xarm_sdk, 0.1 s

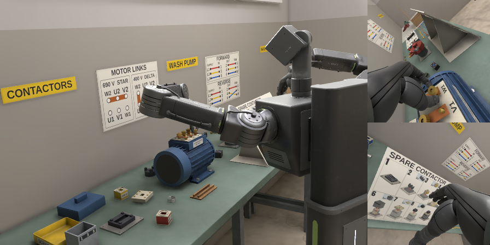R 382 -265 302, 0 0 -100, 100 0 0, 81, tips 13 -10 103, 18 89 104, 3 90 105, -11 90 102, -24 88 86. L 512 144 198, 0 2 -100, -49 87 2, 10, tips 14 -24 104, 13 -56 105, 6 -37 53, -8 -35 47, -18 -35 43. Base. Camera -795 920 599, 85 -47 -23, -50 -87 -7
right.set_servo_cartesian([381.8, -264.9, 302.2, -179.9, 0.0, 90.0])
right.set_gripper_position(850)
right.move_thumb(12.6, -10.4, 103.3)
right.move_index(17.7, 89.0, 104.3)
right.move_middle(3.3, 89.6, 105.3)
right.move_ring(-10.5, 89.9, 102.2)
right.move_little(-23.7, 87.9, 85.8)
left.set_servo_cartesian([512.3, 144.4, 198.2, 179.1, 0.5, -150.7])
left.set_gripper_position(106)
left.move_thumb(14.0, -24.1, 104.5)
left.move_index(12.9, -56.2, 104.9)
left.move_middle(5.9, -37.2, 53.2)
left.move_ring(-8.2, -35.3, 47.0)
left.move_little(-18.4, -34.9, 43.1)
base.move(0.0, 0.0, 0.0)

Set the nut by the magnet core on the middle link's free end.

right.set_servo_cartesian([382.0, -265.2, 302.0, -179.8, 0.0, 90.0])
left.set_servo_cartesian([511.5, 142.9, 199.6, 180.1, 0.1, -116.7])
left.set_gripper_position(118)
left.move_thumb(13.0, -22.3, 104.5)
left.move_index(12.9, -55.6, 104.8)
left.move_middle(5.4, -36.1, 59.5)
left.move_ring(-8.2, -34.2, 51.7)
left.move_little(-18.0, -33.4, 47.7)
